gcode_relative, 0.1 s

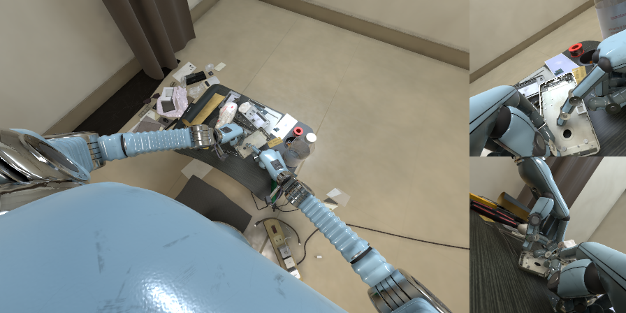R 531 64 270, 3 23 -97, 60 77 21, 0, tips 34 119 86, 32 170 125, 6 63 69, -9 58 62, -21 58 56. L 542 171 293, -16 -16 -97, -97 18 13, 0, tips 17 -75 126, 17 -104 128, 7 -69 81, -9 -63 72, -20 -60 62. Camera 276 29 925, 31 19 -93, 52 -86 0

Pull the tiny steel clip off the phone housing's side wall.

T1 G91 G1 X0.0 Y0.1 Z0.0
T1 M100 (index) 0.0 -1.6 0.2
T2 G91 G1 X0.0 Y0.1 Z0.0 A0.0 B0.0 C0.0 S0.1
